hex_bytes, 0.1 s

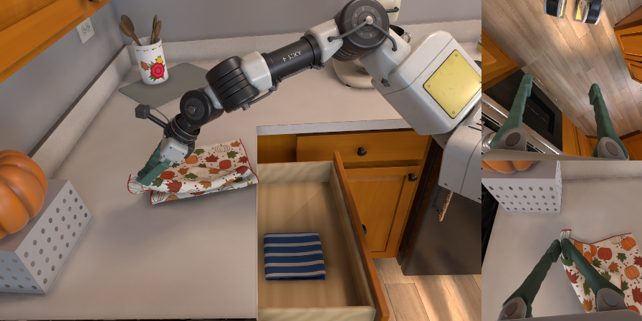R -274 521 637, -68 74 2, -7 -8 99, 3. L 446 658 198, 0 100 0, 68 0 -73, 124. Camera 1561, -5 61 79, 100 8 0

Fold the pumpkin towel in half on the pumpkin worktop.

7F16E88237C07F6810FFF8017FD800800800801000
